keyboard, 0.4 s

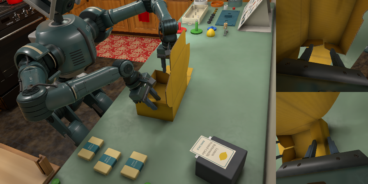R -5 599 704, 48 87 7, -36 27 -89, 36. L 82 590 908, 1 100 -2, -91 2 41, 57. Base. Camera 675, -8 61 79, 99 12 0

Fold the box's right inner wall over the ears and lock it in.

R> d3 f27 s3 k12 j5 x1
